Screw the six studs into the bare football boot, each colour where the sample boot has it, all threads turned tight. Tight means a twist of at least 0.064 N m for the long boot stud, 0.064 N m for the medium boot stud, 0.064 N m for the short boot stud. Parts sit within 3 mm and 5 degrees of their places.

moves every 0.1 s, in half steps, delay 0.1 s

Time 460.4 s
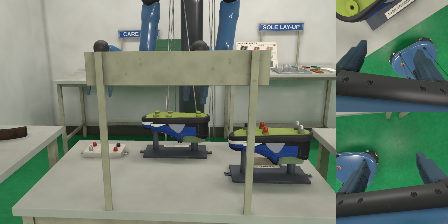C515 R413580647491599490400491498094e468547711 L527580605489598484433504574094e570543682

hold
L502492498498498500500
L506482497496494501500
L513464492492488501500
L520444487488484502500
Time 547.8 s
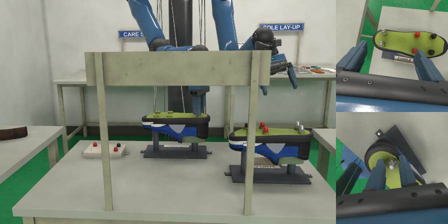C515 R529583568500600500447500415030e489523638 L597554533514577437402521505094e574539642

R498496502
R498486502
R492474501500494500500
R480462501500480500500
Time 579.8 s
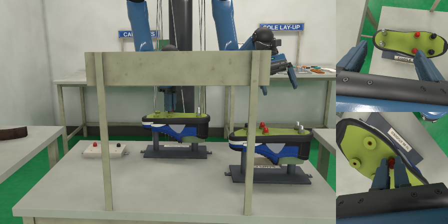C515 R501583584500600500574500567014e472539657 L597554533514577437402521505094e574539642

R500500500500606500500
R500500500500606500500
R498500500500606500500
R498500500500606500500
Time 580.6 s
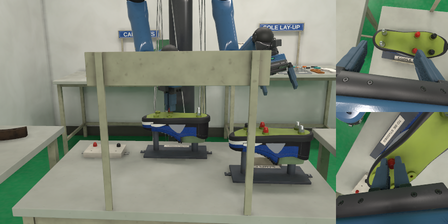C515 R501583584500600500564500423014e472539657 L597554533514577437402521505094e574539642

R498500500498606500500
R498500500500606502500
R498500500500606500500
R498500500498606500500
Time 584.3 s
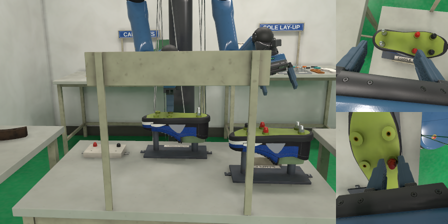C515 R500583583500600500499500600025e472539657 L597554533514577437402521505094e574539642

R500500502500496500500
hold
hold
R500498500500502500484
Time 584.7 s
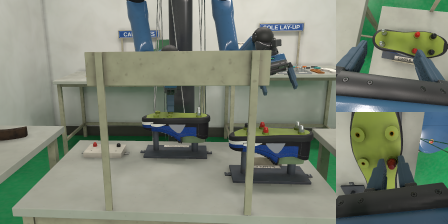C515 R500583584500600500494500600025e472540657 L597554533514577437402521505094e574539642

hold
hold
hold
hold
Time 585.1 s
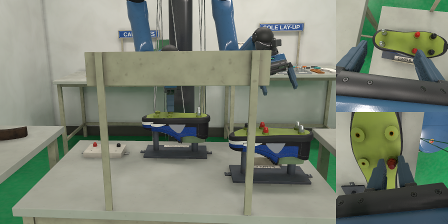C515 R500583584500600500494500600019e472539657 L597554533514577437402521505094e574539642

hold
R500500500500506500500
R500500500500544500494
R500500500500586500500
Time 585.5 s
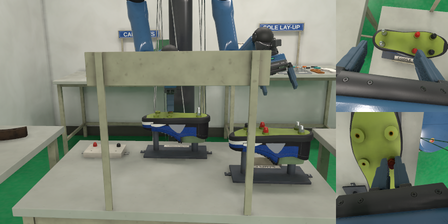C515 R500583584500600500501500600014e472539657 L597554533514577437402521505094e574539642

R500500500500606500500
R500500500500608500500
R500500500500608500500
R500500500500608500500
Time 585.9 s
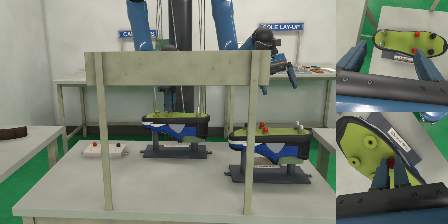C515 R500583584500600500571500570014e472539657 L597554533514577437402521505094e574539642

R500500500500608502500
R500500500500608502500
R500500500498608500500
R500500500498608500500
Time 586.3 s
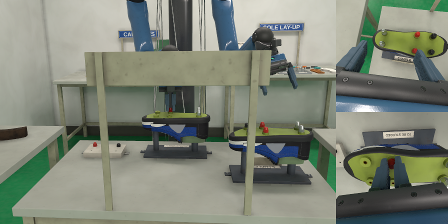C515 R501583584500600500600500496014e472539656 L597554533514577437402521505094e574539642

R498500500500608500500
R498500500500608500500
R498500500500608500500
R498500500500608500500
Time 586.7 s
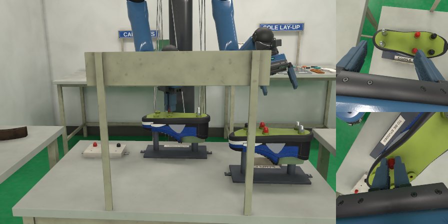C515 R501583584500600500565500424014e472539657 L597554533514577437402521505094e574539642

R498500500498608500500
R498500500498608500500
R498500500500608500500
R498498500500606500500
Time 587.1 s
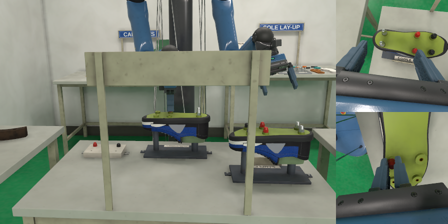C515 R501583584500600500489500401014e472540657 L597554533514577437402521505094e574539642

R498498500500586502500
R498498500500562500500
R500498500500536500500
hold
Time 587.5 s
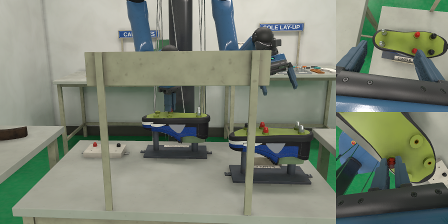C515 R500583584500600500437500422016e472539657 L597554533514577437402521505094e574539642

hold
hold
hold
R500500500498500500514
hold
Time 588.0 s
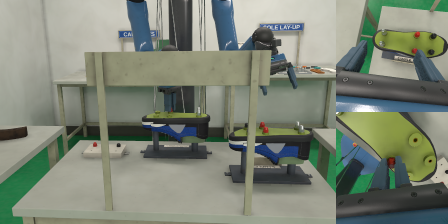C515 R500583584500600501435500424016e472539657 L597554533514577437402521505094e574539642

hold
hold
hold
hold
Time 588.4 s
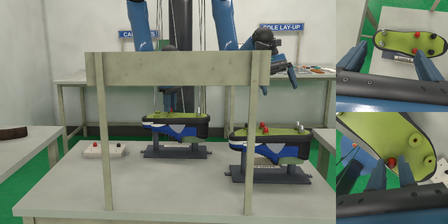C515 R500583584500600500435500424030e472540657 L597554533514577437402521505094e574539642

R500496500
R500488500
R498476500500492500500
R496464501500478500500
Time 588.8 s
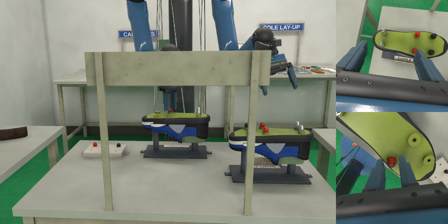C515 R500582584500600500436500423030e472539657 L597554533514577437402521505094e574539642

R478464501500462500500
R446478501500450500500
R419492501502446500500
R404500503502448500500
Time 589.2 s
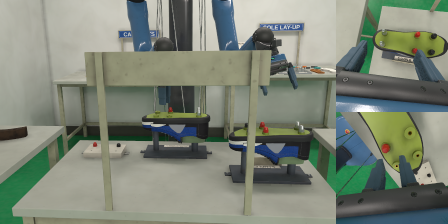C515 R492576584500600500462500407030e470540657 L597554533513577437402521505094e574539642

R399510501500450500500
R399518501500450500500
R401528501500448502500
R405536501500448502500
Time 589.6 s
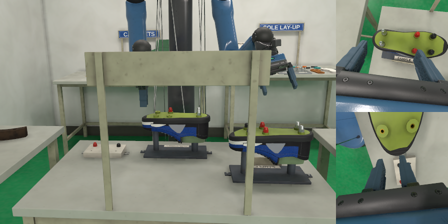C515 R470578584501600500500500400030e463542660 L597554533514577437402521505094e574539642

R409544502500448502500
R411548502500448500500
R411550502500448500500
R411552502500446502500
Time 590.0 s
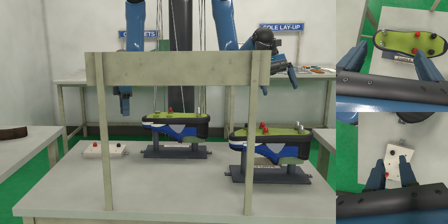C515 R450588584501600501539500408030e457543662 L597554533513577437402521505094e574539642

R411552502500446502500
R411550502498446500500
R417550501498444500500
R425548500500442502500
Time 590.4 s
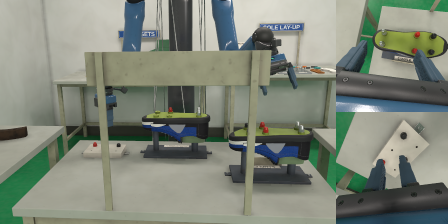C515 R430600585500600500572500431030e451542662 L597554533513577437402521505094e574539642

R441544500500438502500
R460540499500434500500
R476534501500438500500
R490522501498450500500
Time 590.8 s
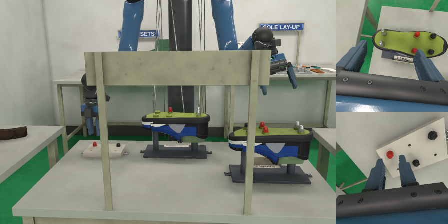C515 R419610585500600501596500472030e446541659 L597554533514577437402521505094e574539642

R498512500498468502500
R500504500500486502500
hold
hold
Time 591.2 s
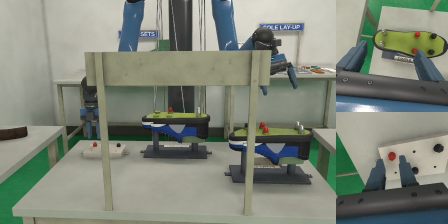C515 R418612585500600500600500492030e446540658 L597554533514577437402521505094e574539642

hold
R500506500
R500516500
R500528500
R500534500
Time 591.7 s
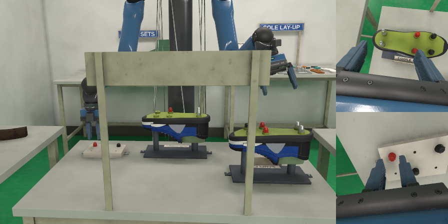C515 R418614584500600500600501491030e446540658 L597554533514577437402521505094e574539642

R500530500
R498520500
hold
R500500500
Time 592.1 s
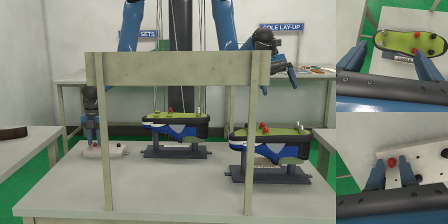C515 R418621584500600500600500491030e445539656 L597554533514577437402521505094e574539642

hold
hold
R500500500500500500479
hold
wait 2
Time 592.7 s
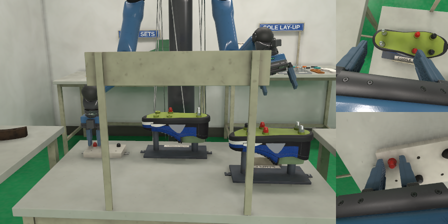C515 R418621584500600500600501491030e445539656 L597554533514577437402521505094e574539642

hold
hold
R500498502
R500490500500500500494
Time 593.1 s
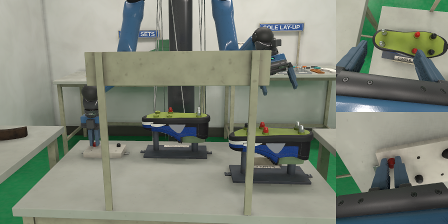C515 R418621584500600500600501491014e445539656 L597554533514577437402521505094e574539642

R500480500500498498500
R506464499500482498500
R514448498500462500500
R536434495500438500500
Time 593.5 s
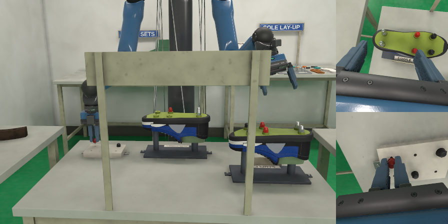C515 R419615584500600500600500501014e445540657 L597554533514577437402521505094e574539642

R557428490500416500500
R571424486500406500500
R579422485502404500500
R583422485502402500500
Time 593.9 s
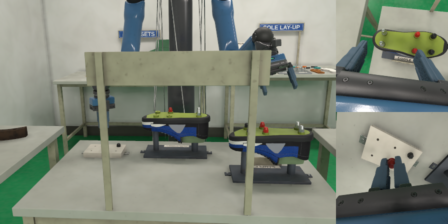C515 R432599582500600500580500560014e450541660 L597554533514577437402521505094e574539642

R584424483500400500500
R588432482500400500500
R597442483502398500500
R603456482502398498500
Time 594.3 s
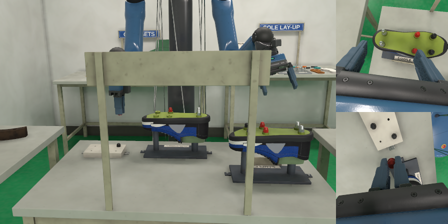C515 R451583578499600500516501599014e455541657 L597554533514577437402521505094e574539642

R606466480502396498500
R608480479500396500500
R610492479500396500500
R606498480500398498500
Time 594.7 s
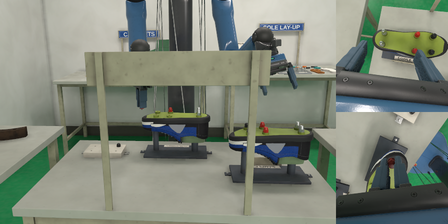C515 R474577574499600500441499581014e463538651 L597554533514577437402521505094e574539642

R598498481500402498500
R581498485500406498500
R563500489500412498500
R541500492500430498500
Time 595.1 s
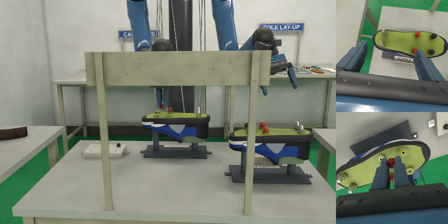C515 R494577570500600500402500520014e471534645 L597554533514577437402521505094e574539642

R524498495500452500500
R510498499500474500500
hold
hold
